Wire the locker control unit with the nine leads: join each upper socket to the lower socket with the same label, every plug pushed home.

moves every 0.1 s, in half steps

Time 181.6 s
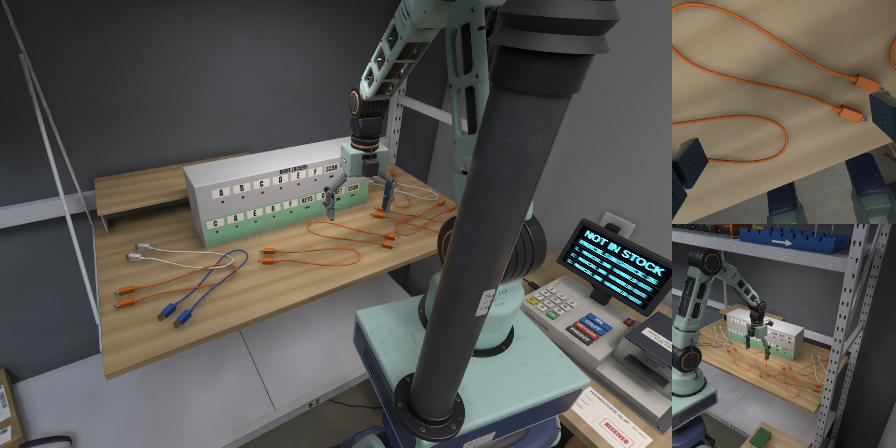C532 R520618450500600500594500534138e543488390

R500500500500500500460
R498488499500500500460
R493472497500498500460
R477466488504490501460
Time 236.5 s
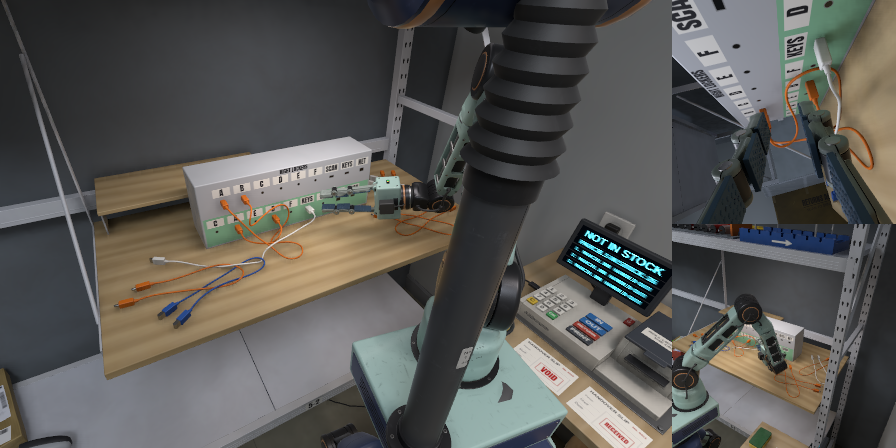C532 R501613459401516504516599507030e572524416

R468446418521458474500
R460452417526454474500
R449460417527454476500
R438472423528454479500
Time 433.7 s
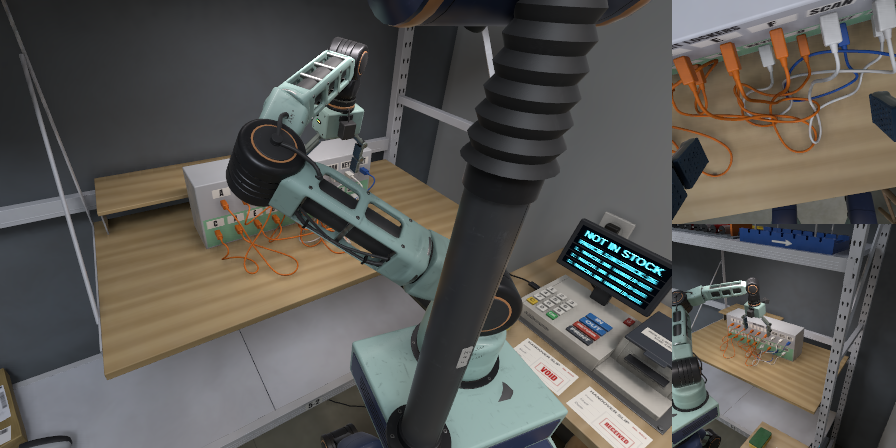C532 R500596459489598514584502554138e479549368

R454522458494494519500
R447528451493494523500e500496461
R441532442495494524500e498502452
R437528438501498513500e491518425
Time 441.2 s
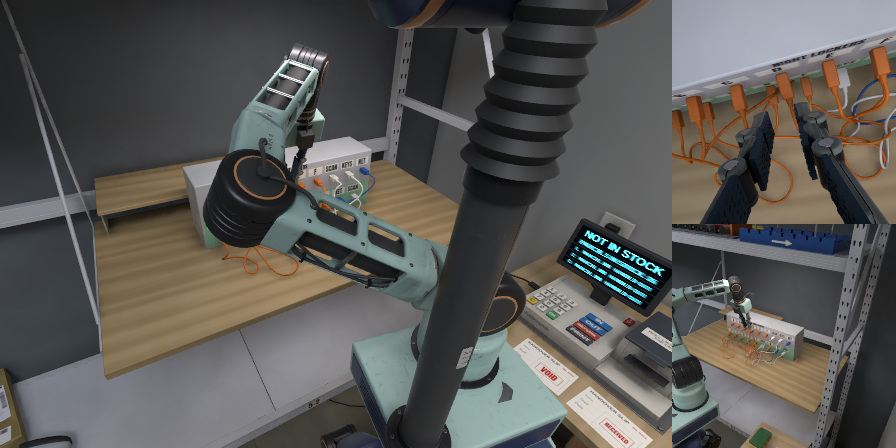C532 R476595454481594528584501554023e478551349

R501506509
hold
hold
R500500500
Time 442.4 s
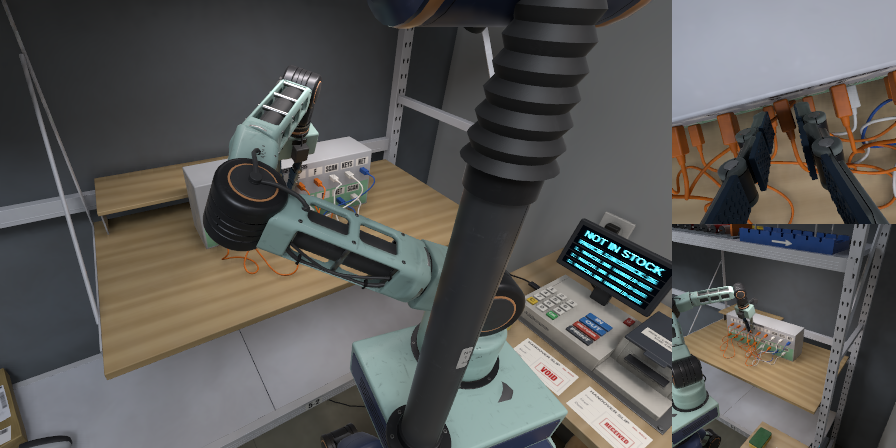C532 R472605460481594528584501554023e475556354

hold
hold
R500500500500502500477
hold
R500500500500500500500
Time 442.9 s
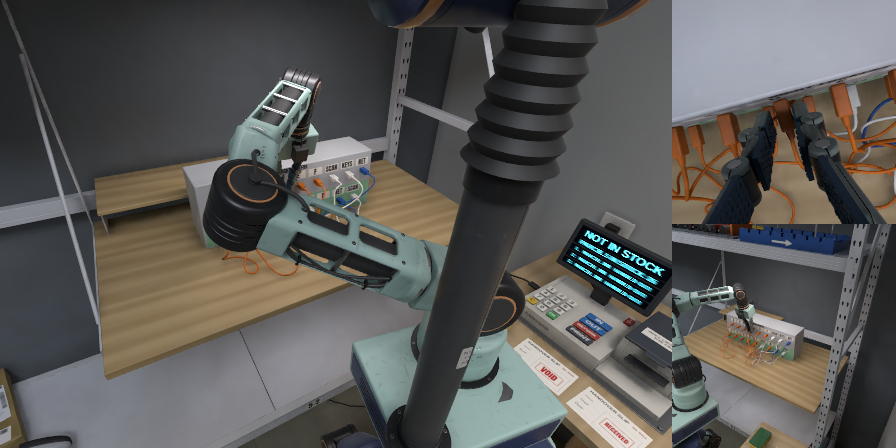C532 R472606460482594529585501553014e475556354

hold
hold
hold
R497500501
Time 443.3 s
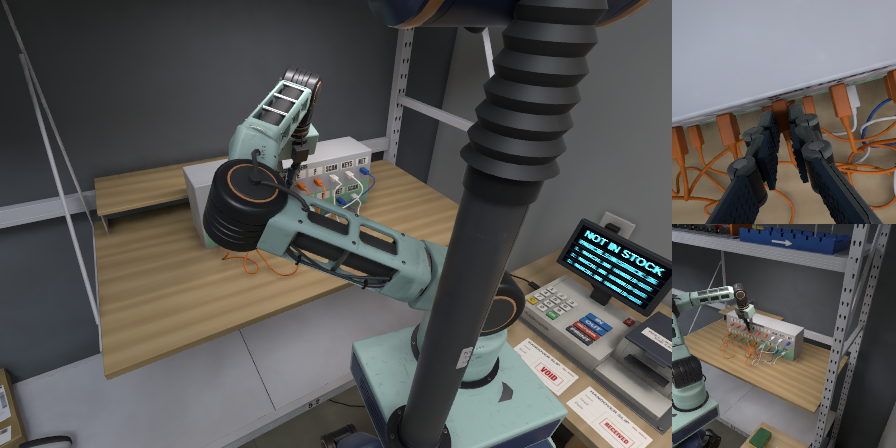C532 R473606460482594529585500553012e475556354

R496498505
R493498508
R491498511
R490498513
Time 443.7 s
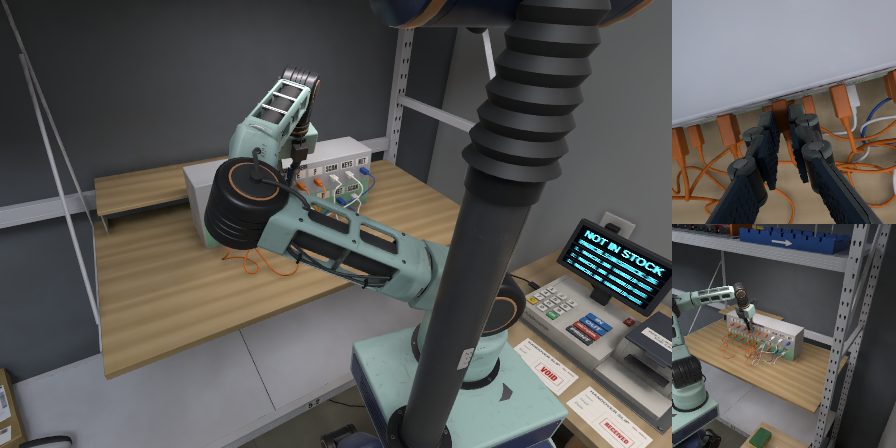C532 R472605460482594528585501553012e475556355

R490502513
hold
R490500515
hold
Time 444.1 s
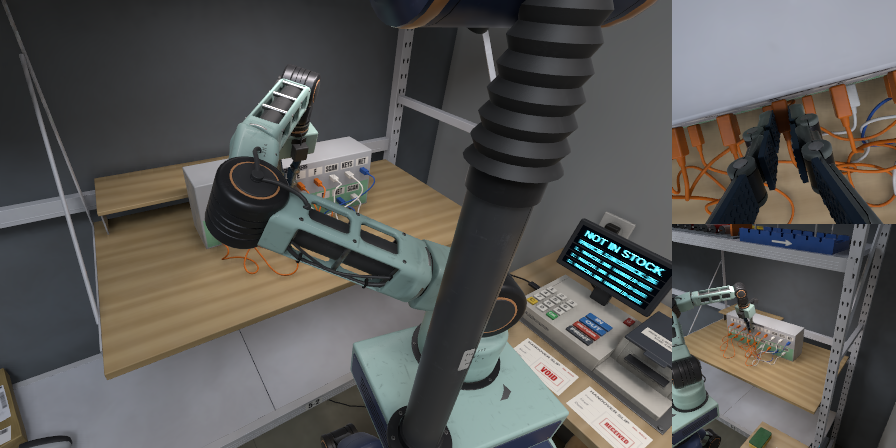C532 R472605460482595527585501553012e475556355

hold
R496500505
R501500496
R501500496
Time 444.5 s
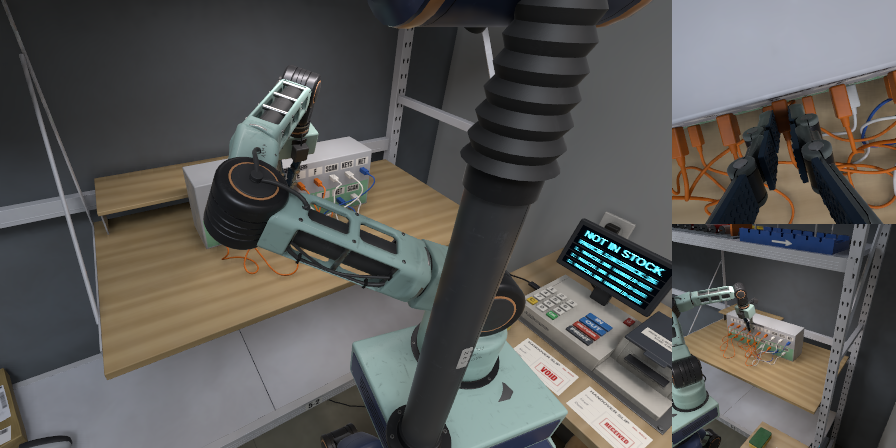C532 R472606460482594528585501553012e475556354

R501500496
hold
hold
R501500496498500499518
hold
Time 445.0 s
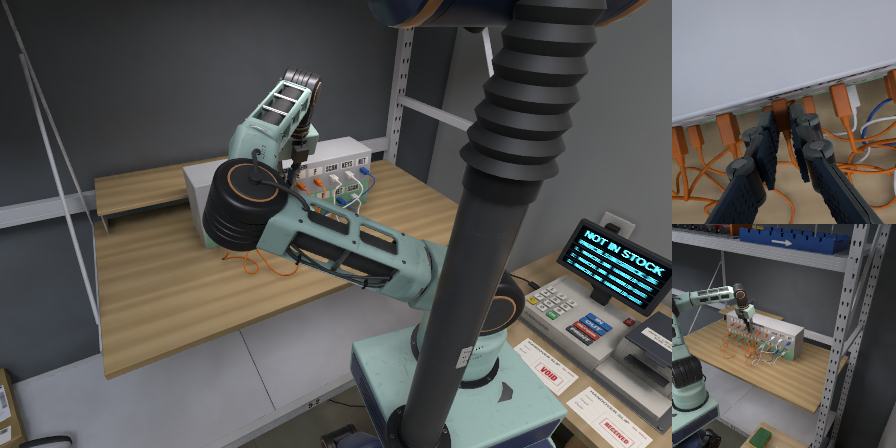C532 R473606460482594528585501553017e475556353

hold
hold
hold
hold
R504492495
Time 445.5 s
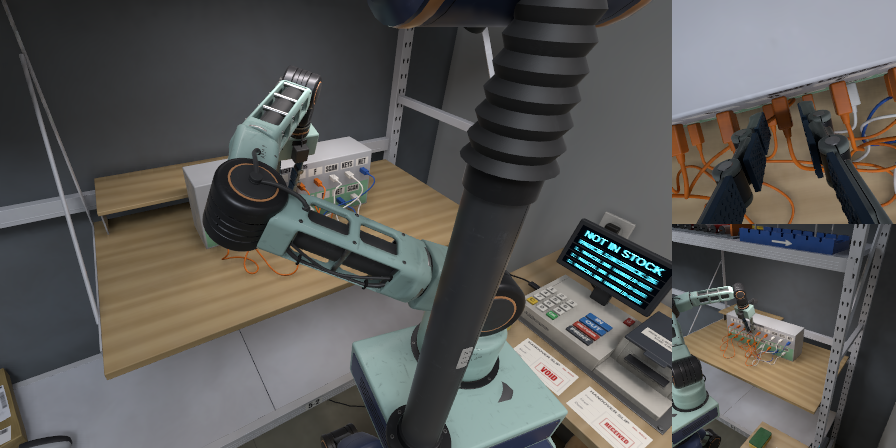C532 R473606460482594528585501553030e475556353

R510480487
R517470474
R525464460e509488467
R535470445e510490454
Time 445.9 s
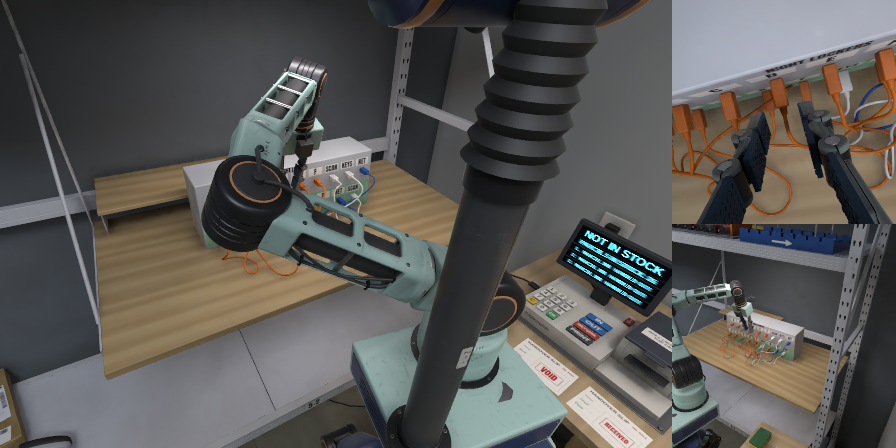C532 R476600454481594528585501553030e476553349

R542482433499500502500e512492442
R536494443
R518500473
hold
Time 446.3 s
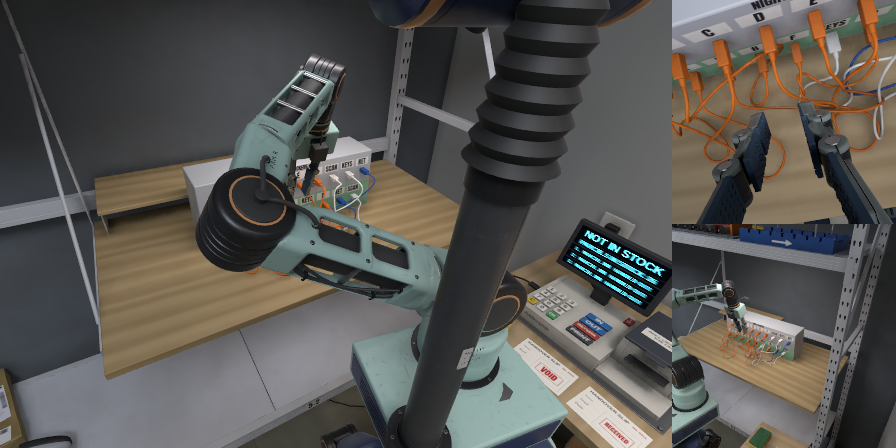C532 R483597443480594529585502553030e479552339

hold
hold
R516496476501500498540
R531492456501500498540
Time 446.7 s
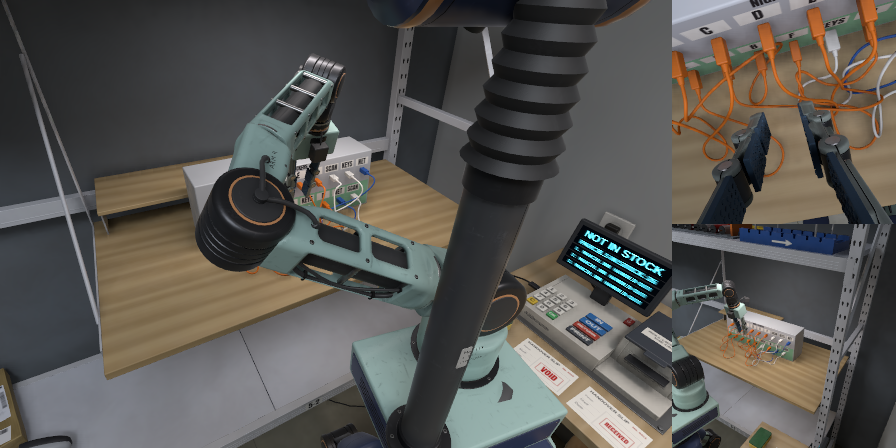C532 R484597442481594528585501553032e479552338

R529490454501500498540
R521494470499500497540
R510498487498500499540
R504500495500500500540
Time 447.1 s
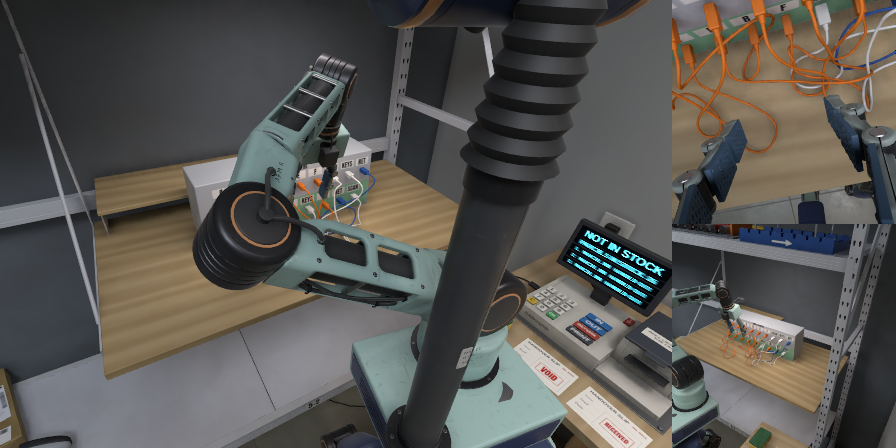C532 R489596434481594529585501553082e481552332

R500500500500500500540
R498500499500500500540
R500500500498500499528
hold
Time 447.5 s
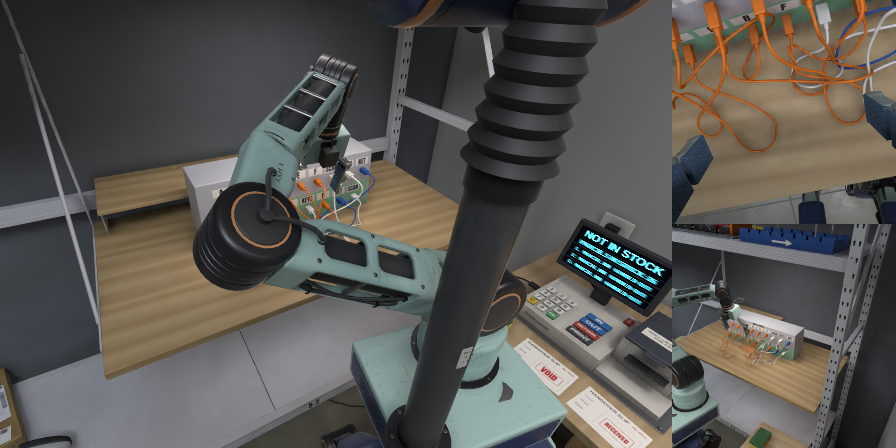C532 R489596434482594529585501553138e481552331

R500500500500500500500
hold
hold
hold
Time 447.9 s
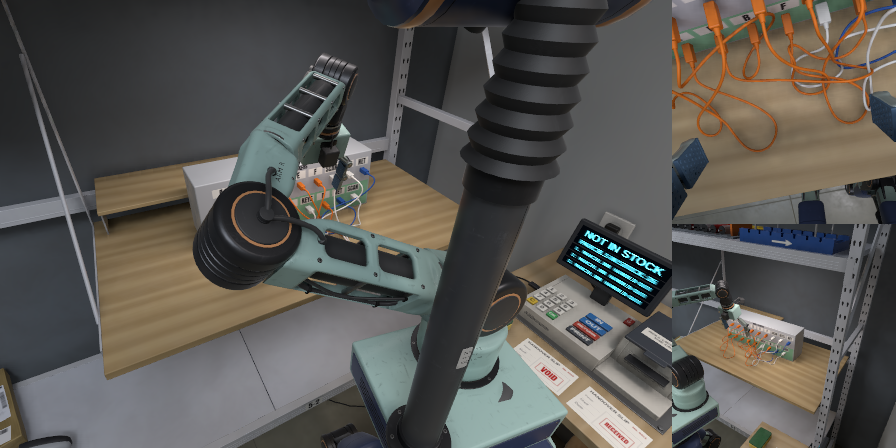C532 R489596434481594529585501553138e481552331

hold
hold
hold
hold
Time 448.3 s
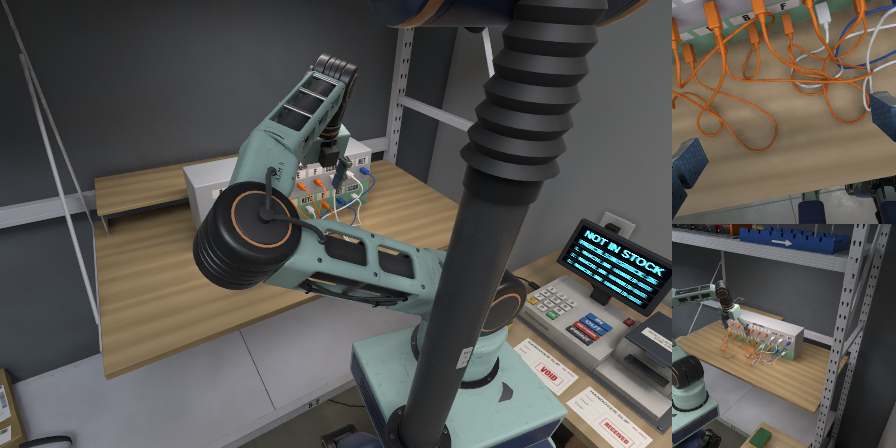C532 R489596434482594529585501553138e481552331

hold
hold
hold
hold
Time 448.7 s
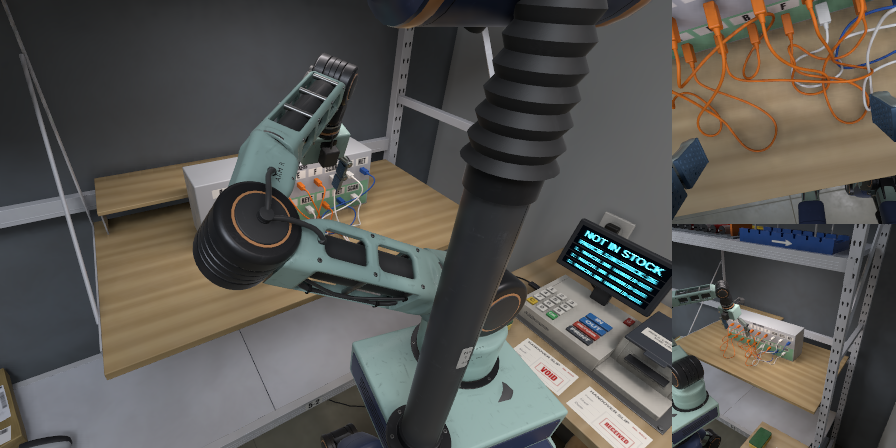C532 R489596434482594529585501553138e481552331

done
